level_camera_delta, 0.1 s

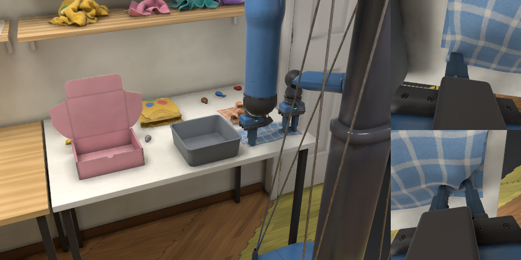R 370 785 1424, 0 100 0, 93 0 37, 32. L 201 790 1335, 0 100 0, 93 0 37, 0. Base. Camera 1584, -1 48 88, 100 3 0

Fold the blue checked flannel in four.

R500500500499500499494 L500502499500500500504 B500500500
